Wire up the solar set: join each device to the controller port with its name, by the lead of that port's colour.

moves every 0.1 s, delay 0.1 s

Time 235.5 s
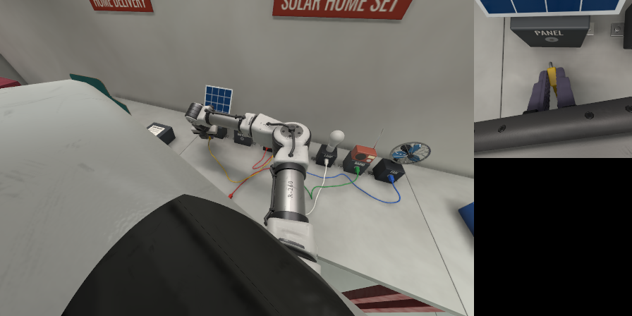C545 R465625413513585551597500475011e530566331

R494500508500514500500
R499506509
R502506507
hold
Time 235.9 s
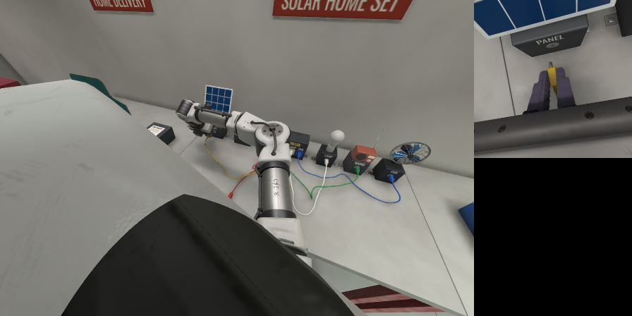C545 R463626416520585549593500463011e523567332

R499500500500500500500
hold
hold
hold
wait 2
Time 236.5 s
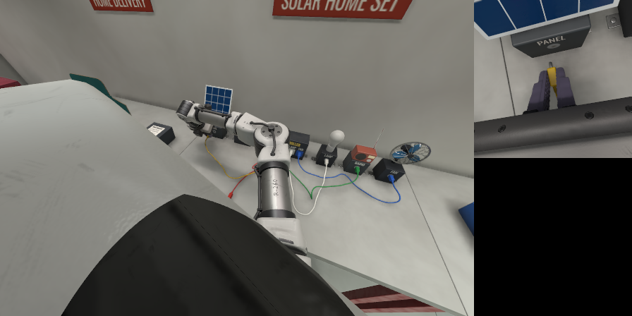C545 R463626417519585549593500463011e523568332

R504500502
R508500505
R510499508
R508499508
R506500508
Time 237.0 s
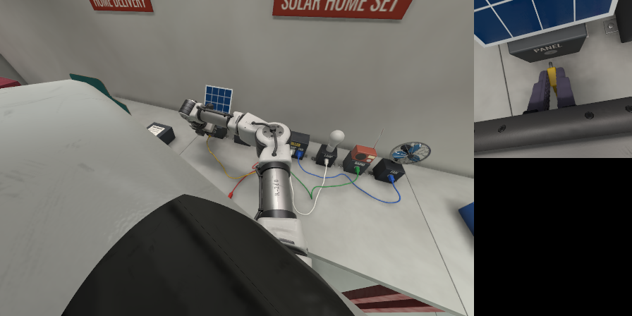C545 R466626418519585549593500463011e524568332

R505500508
R503500509
R503500509501500500500e497499500
R504500509502500499500e497497500
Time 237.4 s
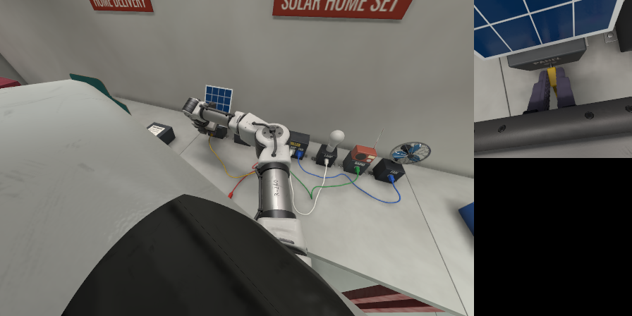C545 R468626421519586548593500463011e523569332

R503500508503500499500
R503500506
hold
hold
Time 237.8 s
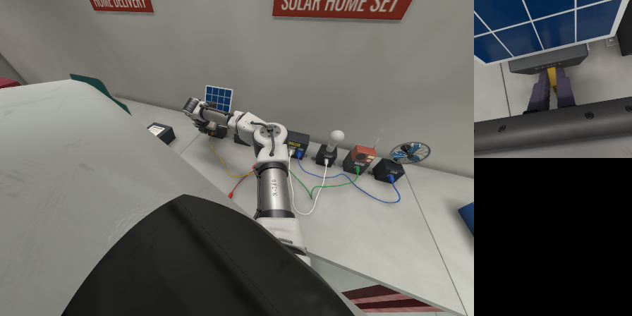C545 R468626423520585549593500463011e522569332

R503500507
R504500509
hold
hold
hold
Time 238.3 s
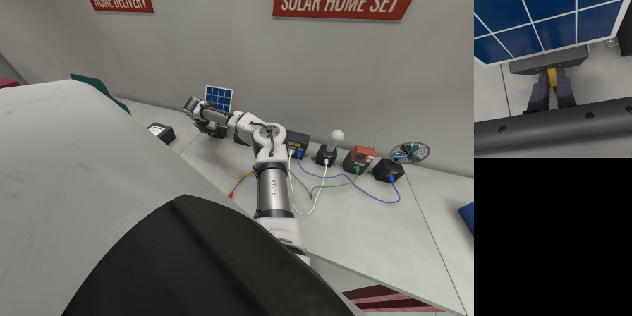C545 R468626423520585548593500463011e522569333

R502500505502500500500
R501500503501500500500
R501500500
R500500499500500500500
R500500498
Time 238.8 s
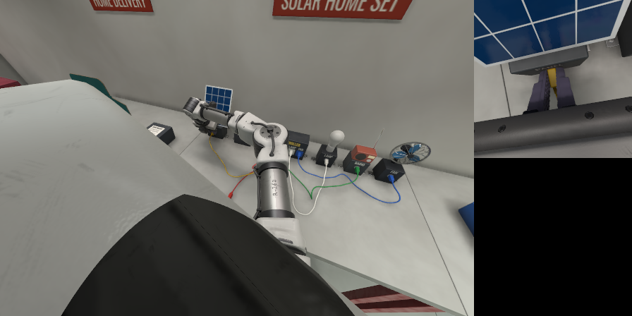C545 R468626423520585549593500463011e522569332

hold
hold
R500500499499500500515
hold
hold
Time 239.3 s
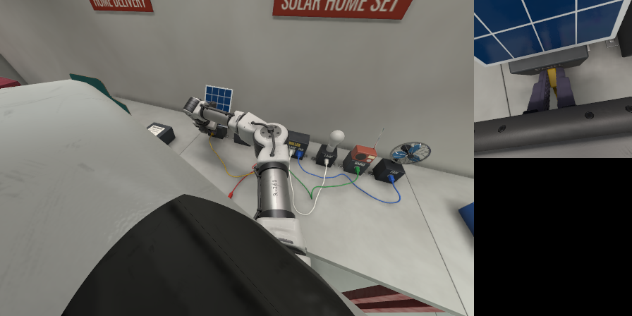C545 R468626423519585549593500463011e522569332

hold
hold
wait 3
R498493495
R497485488500499500500
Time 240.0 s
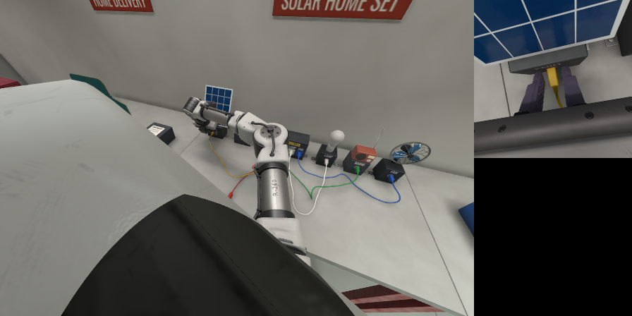C545 R468626422520585548593500463026e522569332

R499476475500492500500
R502474463500483500500e545478487
R505478456499470500500e559481481
R506486455498459500500e564490476
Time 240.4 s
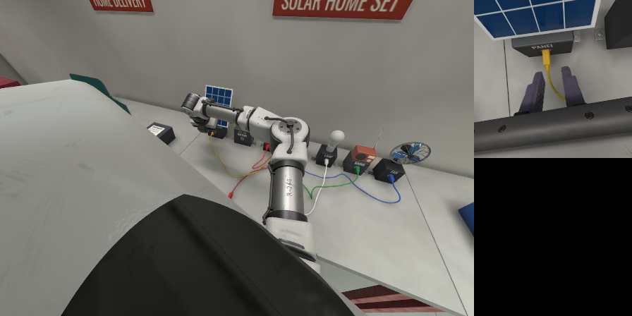C545 R468617411512585551598500478026e532563330

R507493458498453500500e562501474
R507495460498451500500e556509473
R508497461498451500500e547515475
R509499460498451500500e541520476
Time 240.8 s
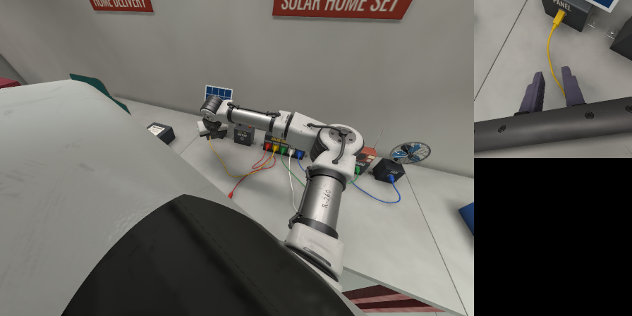C545 R471613394480587546591499542026e556562320

R510500460499451499500e533523479
R510501459499451499500e525525483
R512502459499451499500e518526487
R513502458499451499500
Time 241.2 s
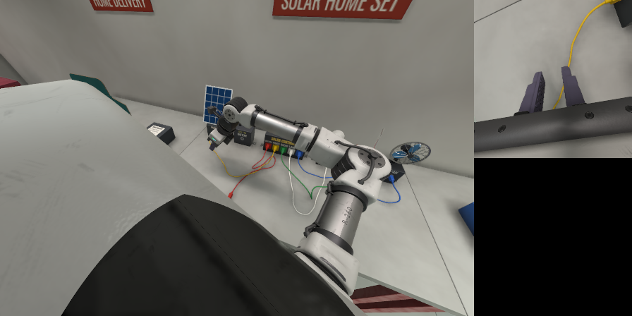C545 R475614378458588522544499590026e571570311

R514503458499451499500e507520495
R515504459500450498500e503514498
R516505459500450498500e499511501
R518506459500451498500e499511501
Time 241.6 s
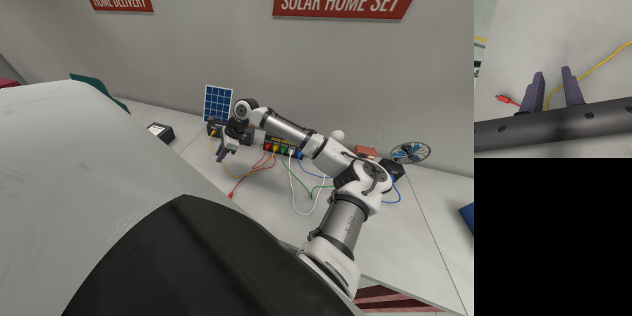C545 R481614361456589491477499597026e574578308

R519507459500451499500e498509501
R521510458500452499500e499509500
R521514458500460499500e503508496
R520520461500470499500e508513491
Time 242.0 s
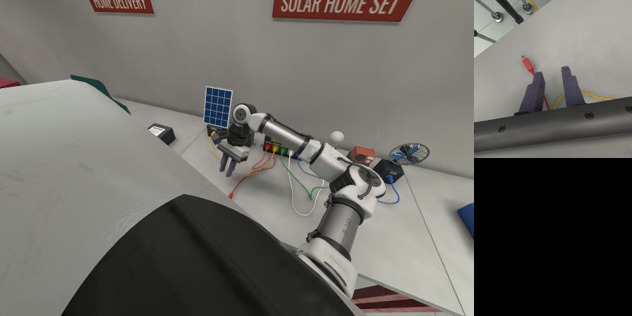C545 R489619344472590466422499562026e574583308

R514519474500482499500e507511492
R507516487500492500500e505508494
R502510495500498500500e502506497
Re501501499
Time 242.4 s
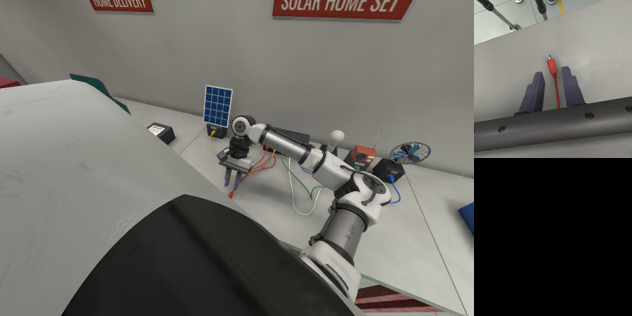C545 R494625335481590461410499544026e577586305

hold
hold
R499505498500499500500
R498511494499497500500
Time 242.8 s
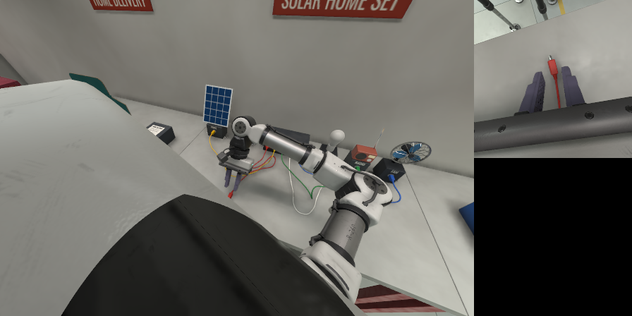C545 R494625334481590462410500544026e577586305

R497517493499496500500
R498519494
R498517496500498500500
R499512498
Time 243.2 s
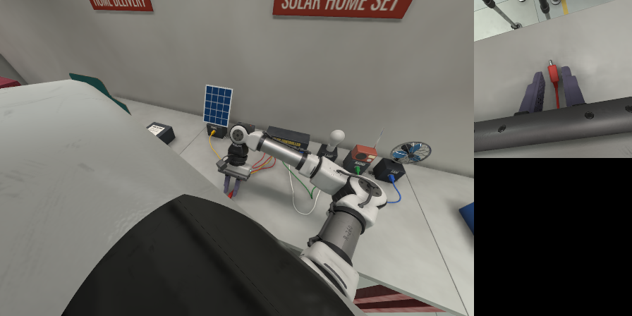C545 R493632332483590460408500540026e577590304

R500506500
R500502500
hold
R500500500500500500474
R500500500
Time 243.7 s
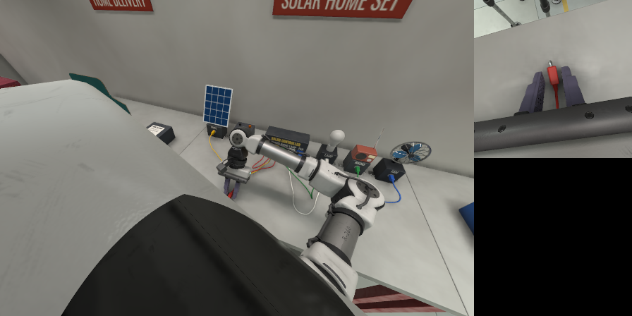C545 R493634332483590460408500539026e577592304

hold
hold
hold
hold
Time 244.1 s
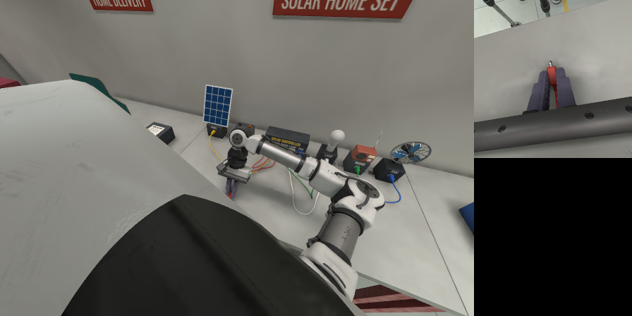C545 R493634332483590460408500539011e577592304

hold
hold
R500492501500501500500
R500483503500504500500
R499474511500515500500e503484499
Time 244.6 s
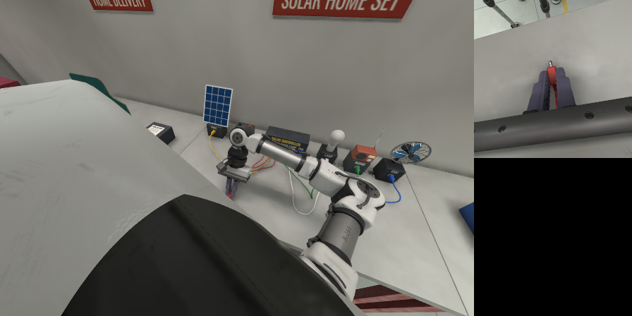C545 R493632332483590460408500540011e577591304

R498471520500527499500e506483496
R497475527500538500500e510485491
R497483530500545500500e513489487
R498489532500548500500e514491485
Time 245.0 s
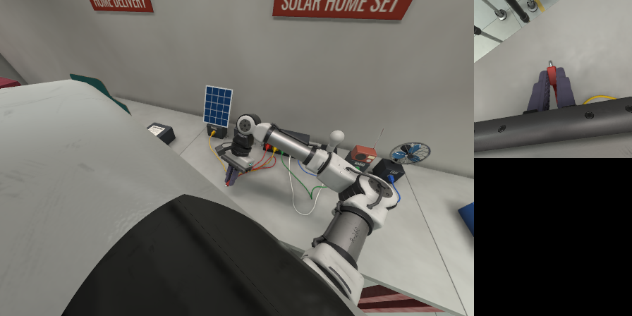C545 R492623340468590470432500573011e579586303

R499492533500548500500e512492486
R500495533500548500500e511490487
R501497533500549500500
R502498533500549500500
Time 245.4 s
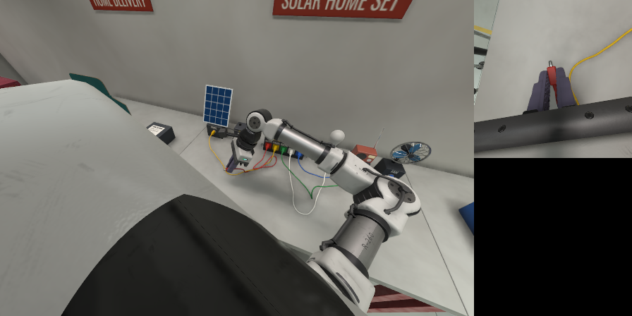C545 R492619354457590497494501600011e584580298

R503497534500548500500
R503500533500548500500e497476503
R504500532500548499500
R505500532500548499500
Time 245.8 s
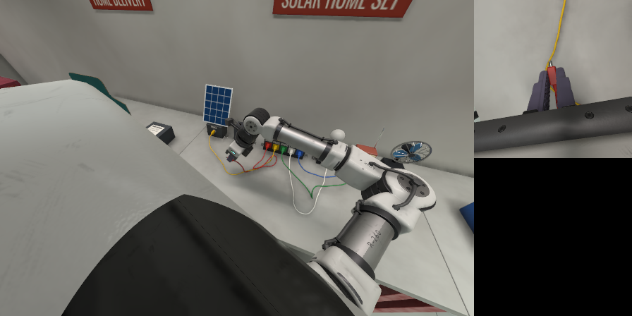C545 R493618368465590525558500581011e584575297

R506502531500549500500
R507503531500549500500e478481522
R507503530500549500500e474484525
R508503532500548500500e467487529
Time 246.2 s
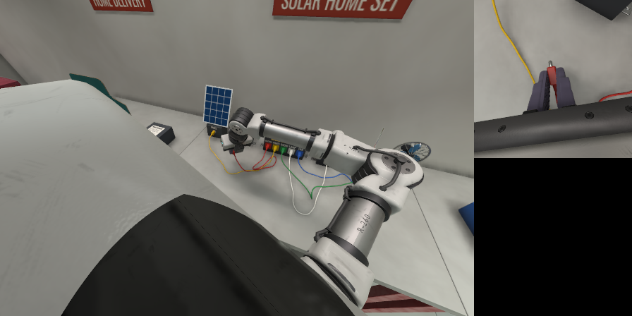C545 R495620380489591541597500526011e578566304

R509505534500546500500e465492529
R510509538501537500500
R510512539501525500500
R509513531500512500500
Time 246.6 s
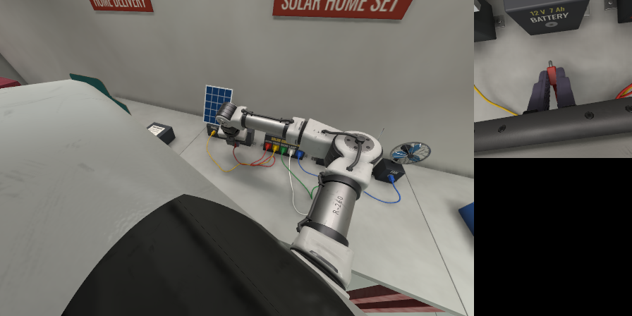C545 R499622395513590541595500469011e564563315

R506510520500504500500
R503506510
hold
hold
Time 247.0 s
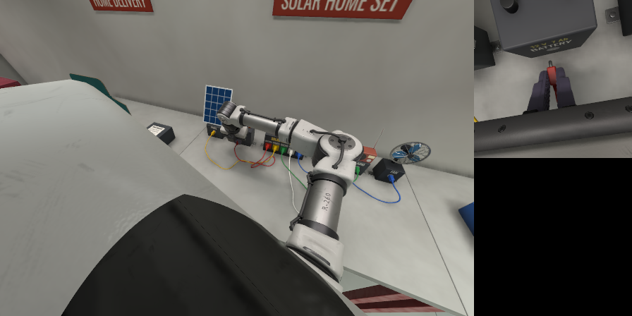C545 R501626403516590540593500462011e559567319

hold
R504500501
R506500503
R507500504
R506500505
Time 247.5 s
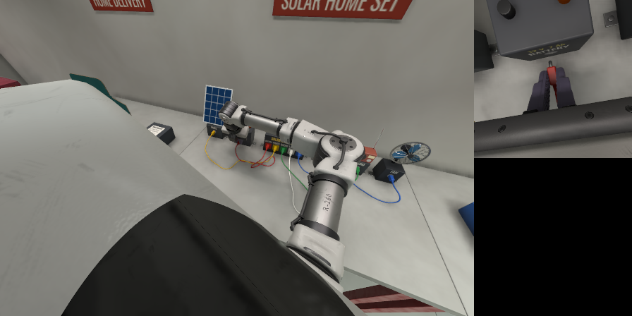C545 R503626403516590540593500463011e560567319

R505500506
R504500507e498498501
R503501508501500500500e497498502
R504501509502500499500
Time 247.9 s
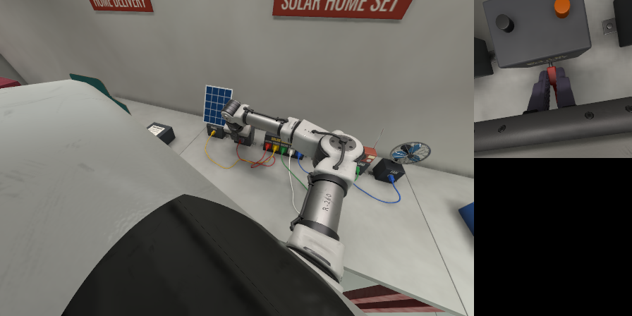C545 R504626406516590540593500463011e559567319

R504501509
R504501509502500499500
hold
hold
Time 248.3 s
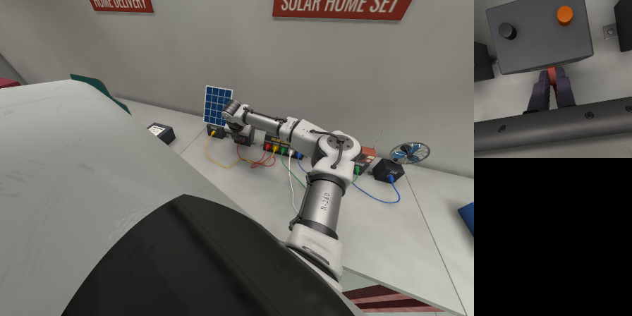C545 R505626407517590540593499463011e559567320

R502500503501500500500
R501500500500500501500
R500500499
hold
hold
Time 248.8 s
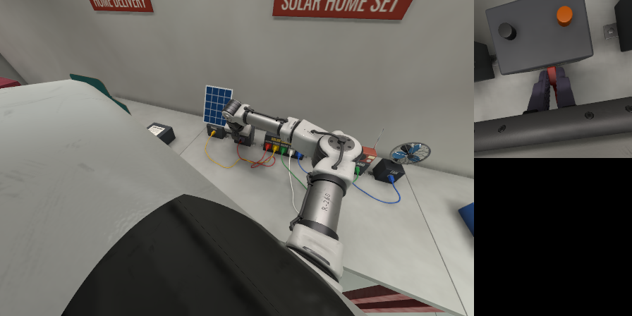C545 R505626407516590540593500463011e559567319

R500500500499500500515
hold
hold
hold
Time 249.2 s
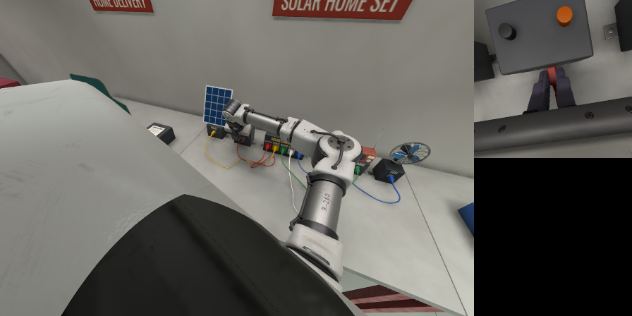C545 R505626407516590540593500463011e559568319

hold
hold
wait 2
R499493496
R497484491
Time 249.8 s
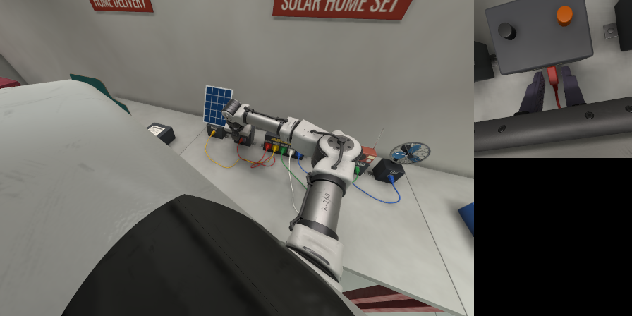C545 R505626407516590540593500463026e559568319

R493471483e504481494
R490463475500500500524e504474492
R487458468
R486459465
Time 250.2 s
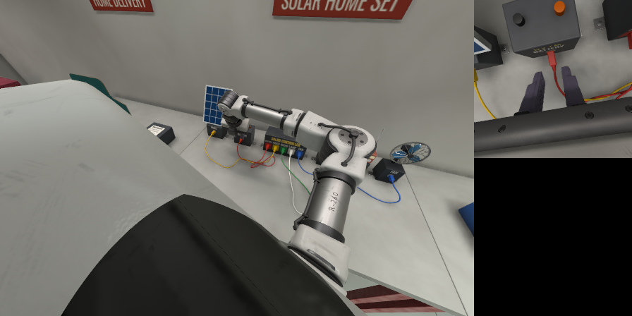C545 R502614399516590540593500463027e561561317

R485461463
R484463461e502476490
R484465460e501476490
R484469461e500478491
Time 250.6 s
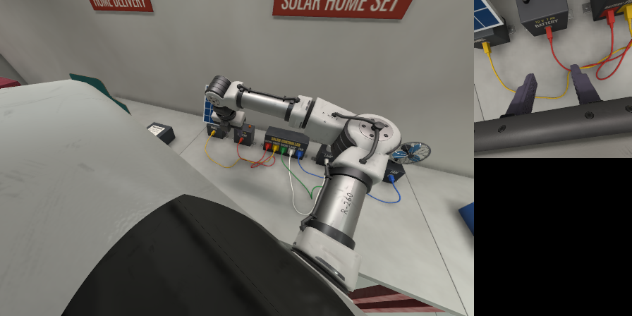C545 R495598384516590540593500463050e563551313

R488477470
R492485480
R496493490
hold
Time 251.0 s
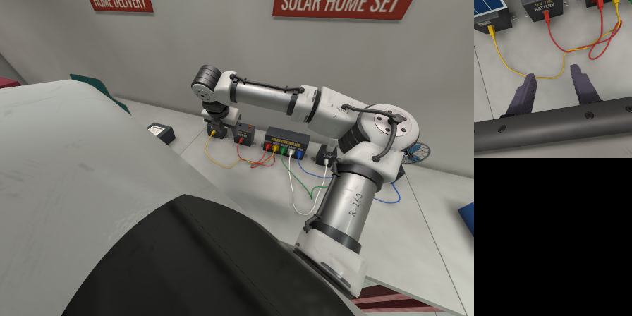C545 R491589372516590540593500463050e563545310

hold
hold
hold
hold
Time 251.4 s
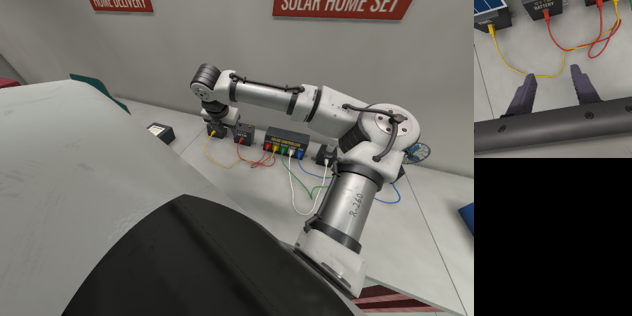C545 R491589372516590540593500463050e563544309

hold
hold
hold
hold
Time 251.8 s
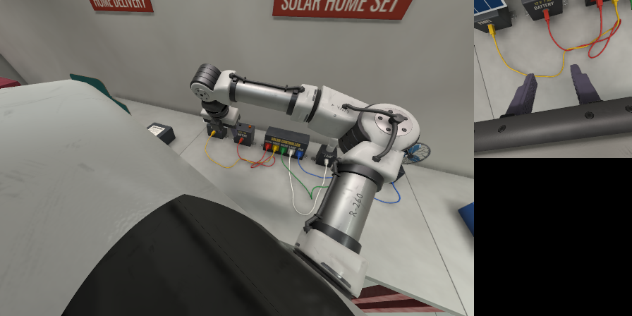C545 R491589372516590540593500463050e563544310

done
